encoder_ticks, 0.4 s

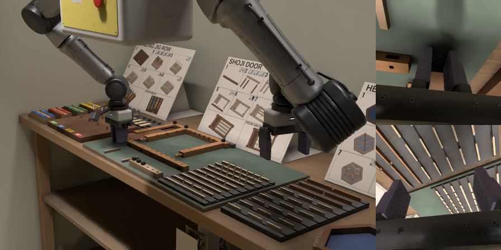R joints 14 47 -51 127 39 -95 -15, 304 -221 153, 0 0 -100, -96 26 0, 94. L joints -4 72 -51 102 50 -46 37, 239 468 29, 0 0 -100, 1 100 0, 21. Torso joints 626. Base. Camera -651 -1125 581, 57 78 -27, 80 -59 -1
2202,2586,1471,3498,2495,972,1881,94,2004,2866,1468,3208,2615,1530,2464,21,626,0,0,2048

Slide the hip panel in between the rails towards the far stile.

2202,2586,1472,3499,2497,971,1881,94,2105,2817,1457,3144,2671,1467,2392,21,625,0,0,2048
